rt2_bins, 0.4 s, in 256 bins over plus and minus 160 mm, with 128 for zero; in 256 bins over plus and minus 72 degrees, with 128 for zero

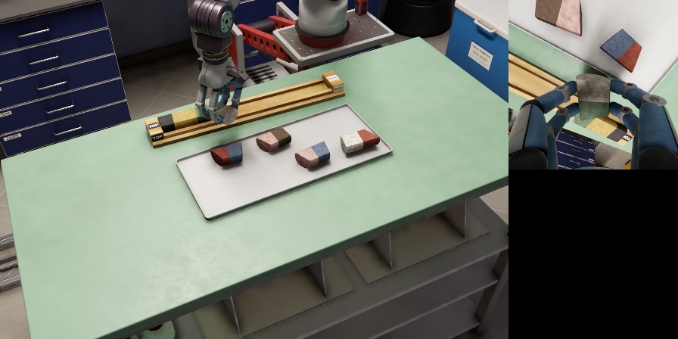R 648 -481 99, 1 0 -100, 51 -86 0, 42, tips 18 -28 146, 18 30 146, -18 30 146, -18 -28 146. Camera 1713 -820 945, -68 26 -69, 40 91 -4

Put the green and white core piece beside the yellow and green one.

0 89 144 124 128 128 187 202 128 128 128 128 128 128 128 128 128 128 128 128
